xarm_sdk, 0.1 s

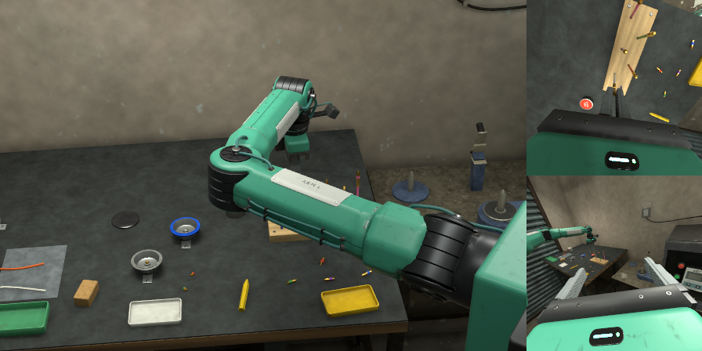R 467 -105 393, 29 96 -7, 96 -28 4, 110. L 451 751 151, 1 0 -100, -74 -67 -1, 6. Camera -932 -113 1280, 68 47 -57, 54 -84 -4
right.set_servo_cartesian([467.1, -105.2, 393.2, 152.0, -85.3, 101.4])
right.set_gripper_position(850)
left.set_servo_cartesian([450.6, 751.4, 150.8, -179.2, -0.4, -48.0])
left.set_gripper_position(50)

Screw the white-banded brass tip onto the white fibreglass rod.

right.set_servo_cartesian([467.4, -104.6, 393.2, 151.4, -85.4, 102.0])
left.set_servo_cartesian([449.8, 752.3, 146.3, -179.6, 0.1, -78.9])
left.set_gripper_position(4)
